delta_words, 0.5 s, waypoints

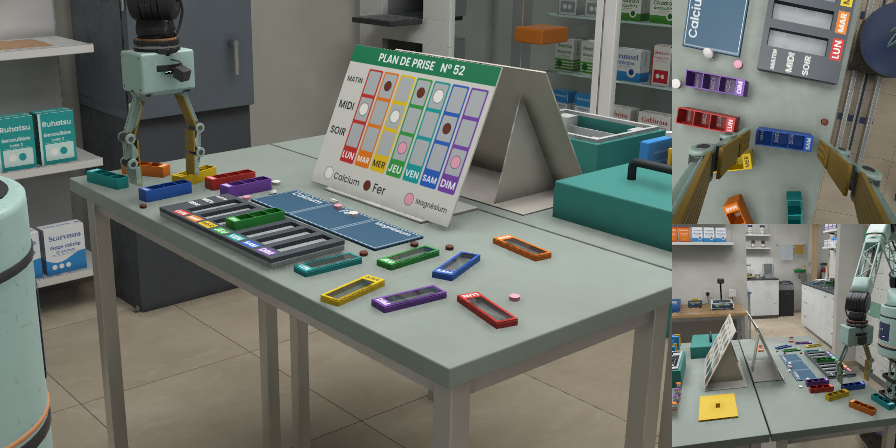R -349 492 1931, 0 100 -1, -76 0 -65, 118. Base. Camera 546, 0 30 95, 100 1 0

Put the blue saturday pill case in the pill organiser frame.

R down 24 tipaway 0 B500500500
